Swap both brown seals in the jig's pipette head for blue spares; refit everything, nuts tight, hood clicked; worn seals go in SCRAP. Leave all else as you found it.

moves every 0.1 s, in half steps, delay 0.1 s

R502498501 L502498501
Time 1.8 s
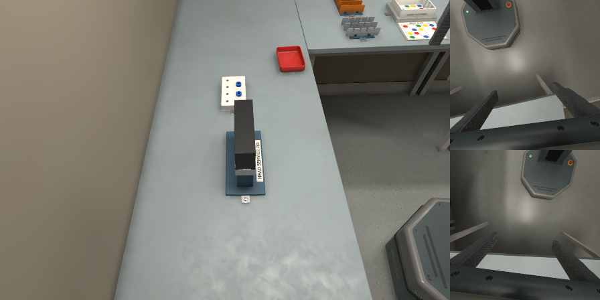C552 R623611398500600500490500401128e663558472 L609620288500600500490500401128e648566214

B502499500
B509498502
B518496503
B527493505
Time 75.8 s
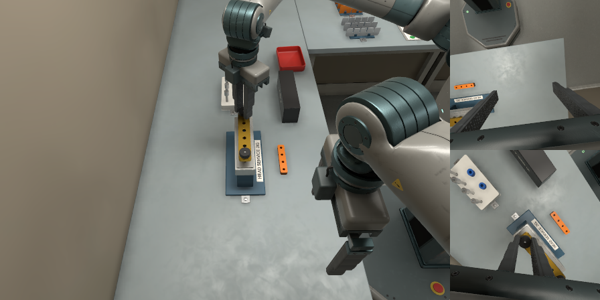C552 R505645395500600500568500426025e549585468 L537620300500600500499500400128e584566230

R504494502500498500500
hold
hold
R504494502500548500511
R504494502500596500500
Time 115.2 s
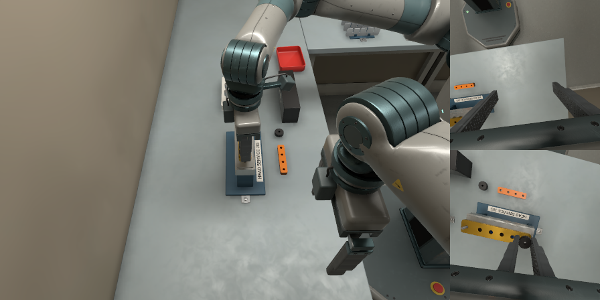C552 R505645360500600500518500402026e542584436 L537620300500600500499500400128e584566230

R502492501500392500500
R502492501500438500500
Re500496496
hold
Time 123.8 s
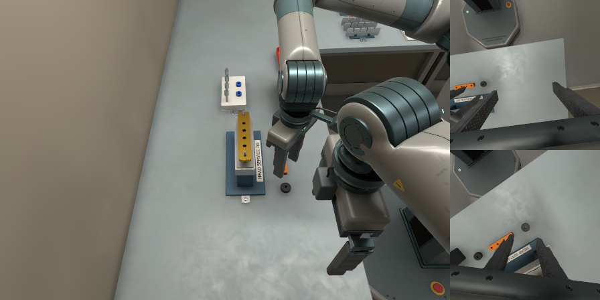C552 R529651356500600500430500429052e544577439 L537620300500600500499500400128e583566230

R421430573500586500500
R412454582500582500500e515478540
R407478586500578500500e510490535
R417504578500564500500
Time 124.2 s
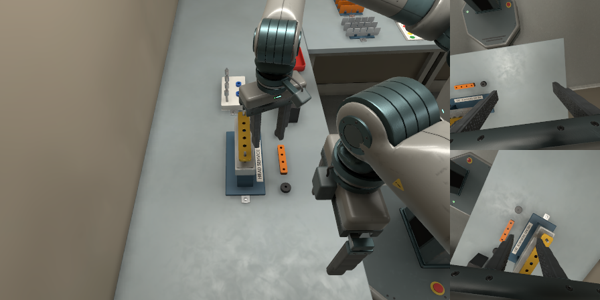C552 R517638367500600500404500471052e547570446 L537620300500600500499500400128e583566230

R442534557500542500500
R468554533
R488562514501508503500
R497550505
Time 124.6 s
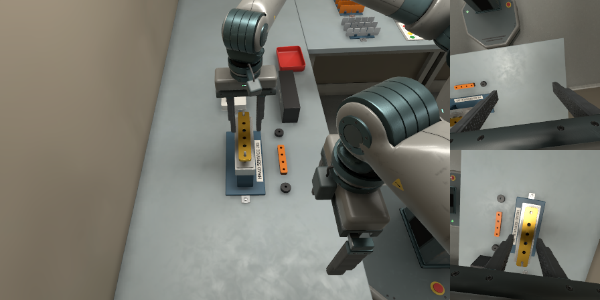C552 R505642377501600500400501500052e548572451 L537620300500600500499500400128e584566230

R501530503
hold
hold
hold
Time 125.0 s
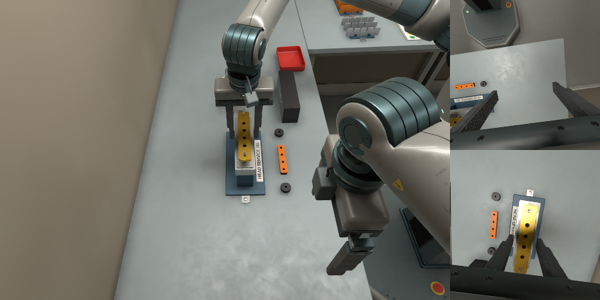C552 R505648377500600500400500501052e547576452 L537620300500600500499500400128e584566230

hold
R502500501500500500460
R504498502500500500460
R504498502500500500460
hold
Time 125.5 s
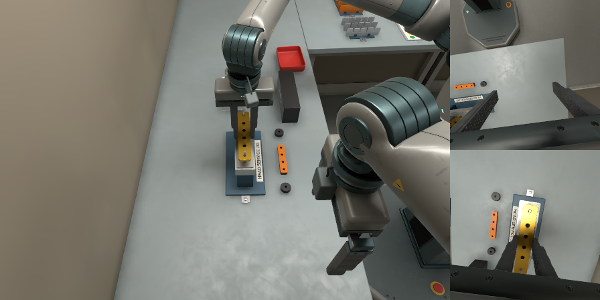C552 R505648377500600500400500501031e547576452 L537620300500600500499500400128e584566230

hold
R502498501
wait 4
R502476501
R502456501
R502434501
R498428504
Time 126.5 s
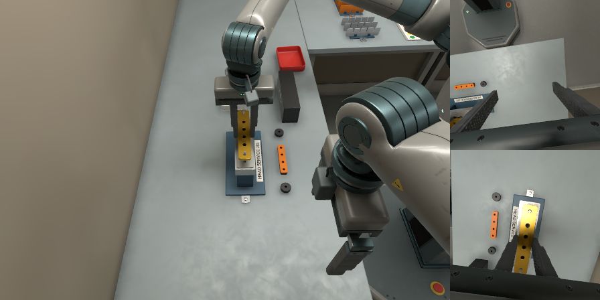C552 R505646377500600500400500501032e547575451 L537620300500600500499500400128e584566230

R477426504
R451434503
R417460502
R395494504
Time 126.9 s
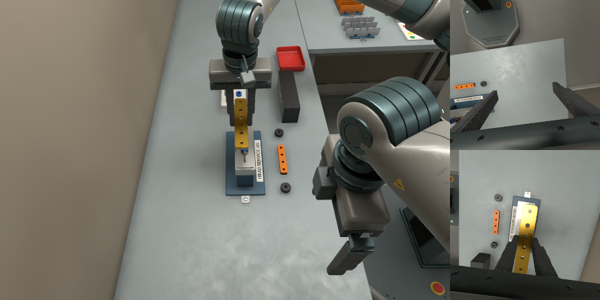C552 R502634377500600500400500501032e548570449 L537620300500600500499500400128e584566230

R390536506e475542425
R399568506
R424596506
R450614504
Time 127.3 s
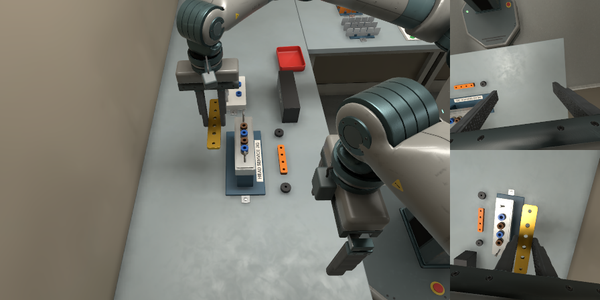C552 R484637378501600500400501501032e545575438 L537620300500600500499500400128e584566230

R475628504
R489632503
R499628502
R502620501
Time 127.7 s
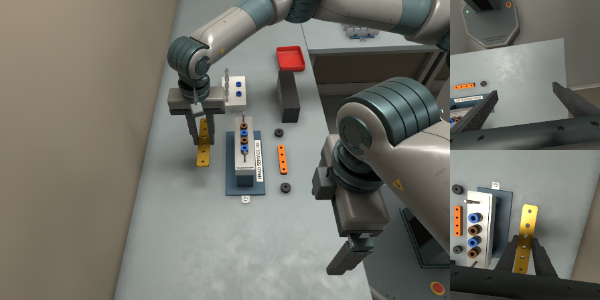C552 R478657378500600500400500501032e541587435 L537620300500600500499500400128e584566230

R504600502
R504578502
R504546502
R504522502
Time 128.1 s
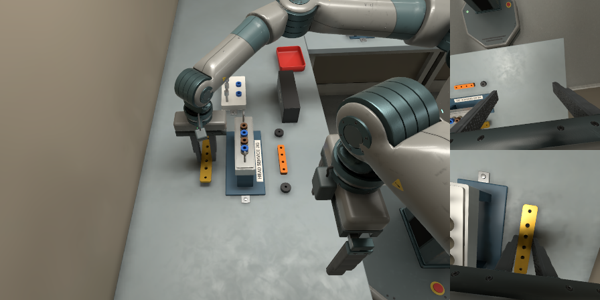C552 R477675378500600500400500501032e540597436 L537620300500600500499500400128e584566230

hold
hold
R504498502500500500521 L494520531502502513460
L487542561503504524460
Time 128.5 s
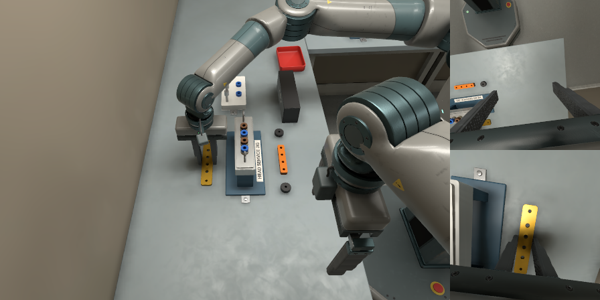C552 R478678378500600500400500501032e540599436 L537620300500600500499500400128e583566230

R501494503 L481566592505506537460
R501486503 L477576608505506546460
R501456503 L477582617507506549460e447508546
R502422501 L477582622506506551461
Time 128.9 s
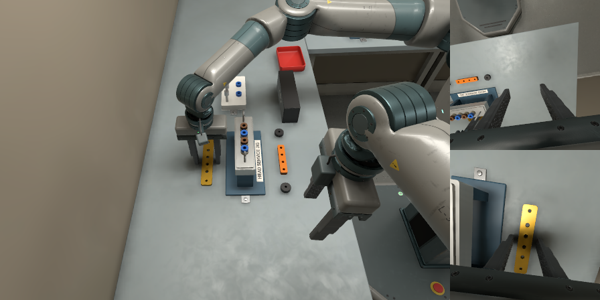C552 R477678378500600500400500501053e540598436 L534629312483599502497501400055e579568233

R504388502 L479582623506508551500
R506368501 L479582623506508551500
R519360499 L478582625506508551500
R537362495e518420505 L478580625506508551500
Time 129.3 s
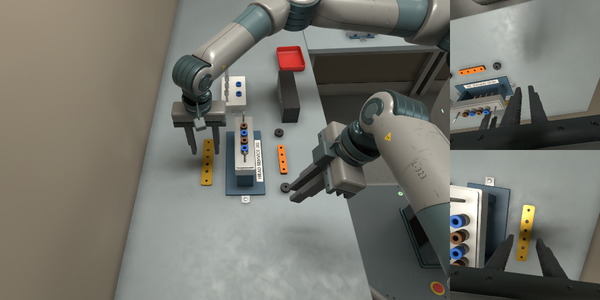C552 R478663378500600500400500501053e541590436 L530643331456590505493502400016e567569245

R568380492e522418523 L479580625506508551500
R597404489e524428540 L479578625506506551500
R622440485e523446554 L478576625505506553500
R629474484e519466553 L475574621505506553500
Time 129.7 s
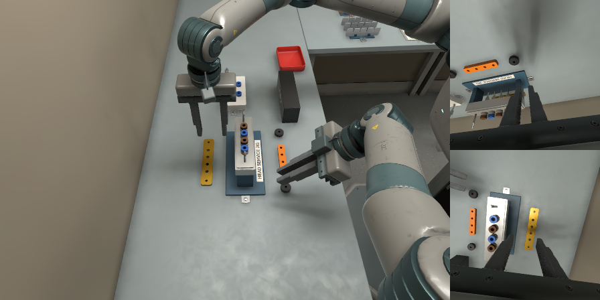C552 R486642377499600500400499501053e544576440 L526657351433574509488502401016e550580268

R602518488e510490540 L464566603505504546500
R567550491e498518524 L451556581503502536500
R532566495e492534511 L436542554
R515566497 L429532534
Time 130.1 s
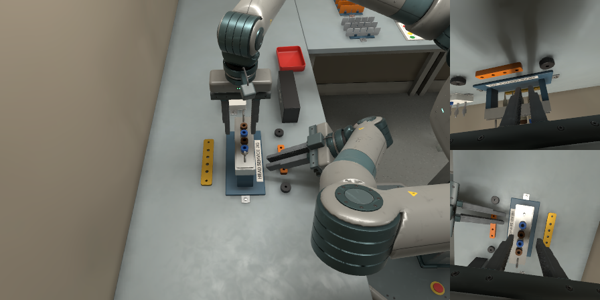C552 R503642375499600500400499501053e547572448 L520668369417554513486501401016e540597293

R507544499 L433516518e500510496
R504522500 L442508510e501500489
L449500506e502492492
L453498506
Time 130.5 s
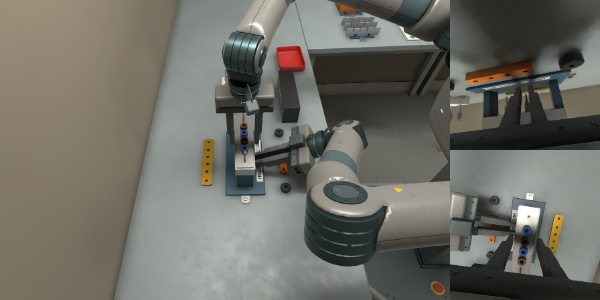C552 R505651374500600500400500501053e546577449 L509673374414550512486500401016e539600295

L469498503
hold
hold
L500496500
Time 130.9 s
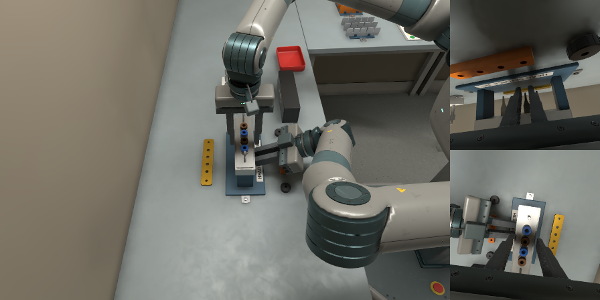C552 R505651374500600500400500501053e546577449 L503673374415550513486500401016e539599294

hold
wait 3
R502498496 L504498500
hold
hold
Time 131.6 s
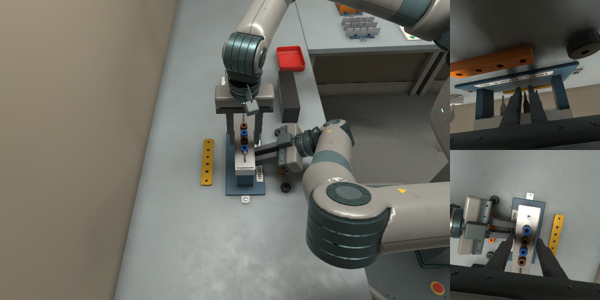C552 R505651374500600500400500501053e546577449 L503673374414550513486500401016e539599294

hold
hold
R503498499500500500460 L503498499499500502484
R503498499500500500460
R502498501500500500460
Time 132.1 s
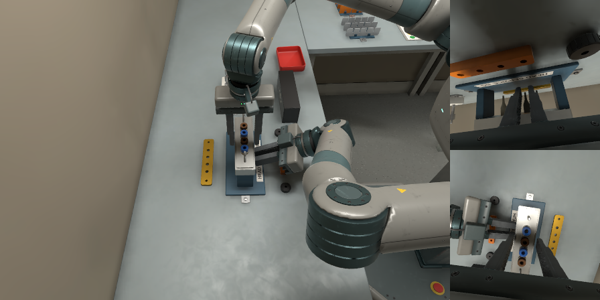C552 R505651374500600500400500501044e546577448 L503673374414550513485500401016e539599294

R502498501500500500481
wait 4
R502478501
R502458501
R503438499
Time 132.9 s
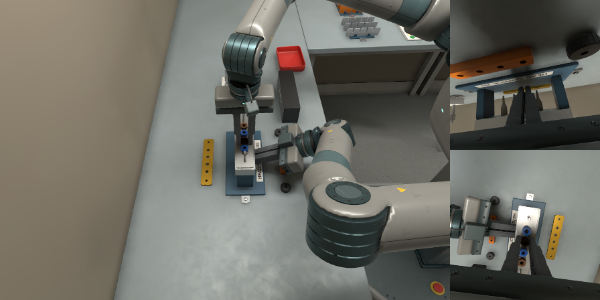C552 R505650374500600500400500501019e546576448 L503672374414549513485500401004e539599295

R504428502 L503502499
R513432523
R521438550
R534454584
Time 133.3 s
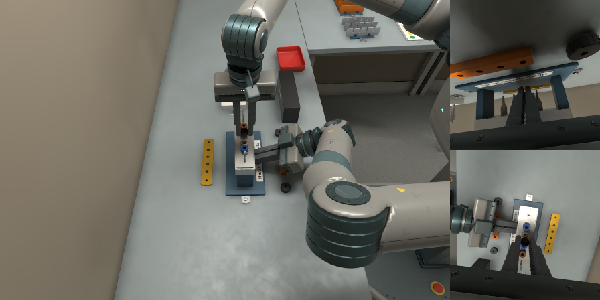C552 R505640375500600500400500501019e547572449 L503673374414550512485500401004e539599294

R544474608
R551490624e545496618
R553496629e550502621
R553498629e556506619
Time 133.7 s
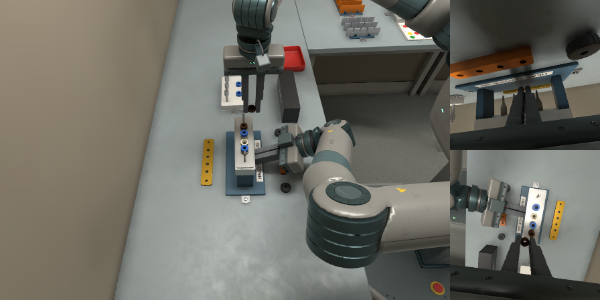C552 R511635390499600500400499501019e553569465 L503673374414550512485500401004e539599294

R553500629e560512615
R552500631e565516611
R552498631e572518610
R553498629e575522605
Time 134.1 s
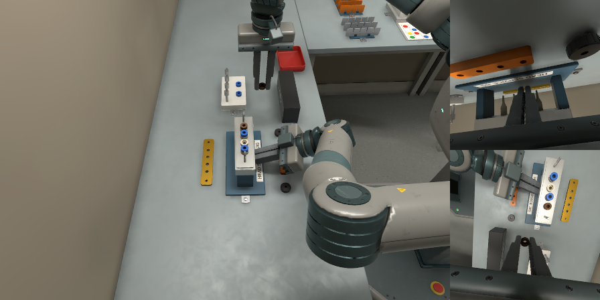C552 R520635415499600500400499501019e567570490 L503673374414550512486500401004e539599294

R554498630e580524600
R553498629e584528596
R553498629e587532591
R553498629e591532584
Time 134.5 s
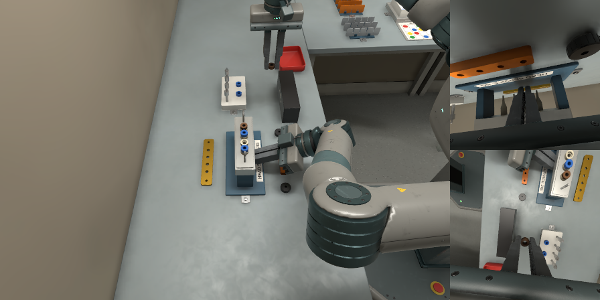C552 R528635434499600500400499501019e578573503 L503673374414550512486500401004e539599294

R553498629
R553498629
R554498627
R552502626
